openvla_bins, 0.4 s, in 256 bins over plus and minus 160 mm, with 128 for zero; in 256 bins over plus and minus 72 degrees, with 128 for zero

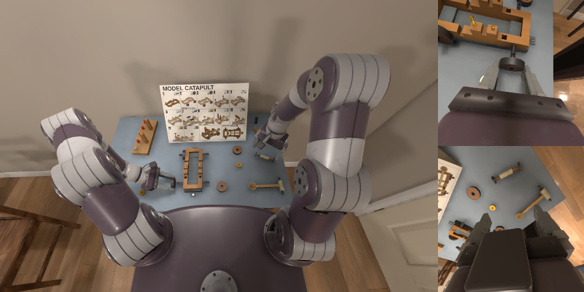R 201 17 740, -1 54 84, 82 48 -30, 94. L -222 172 809, 71 36 60, 3 84 -54, 49. Base. Head 0 57. Camera 805, 0 -54 -84

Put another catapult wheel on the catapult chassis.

128 128 128 128 128 128 255 128 129 129 129 128 128 105 128 128 128 128 128
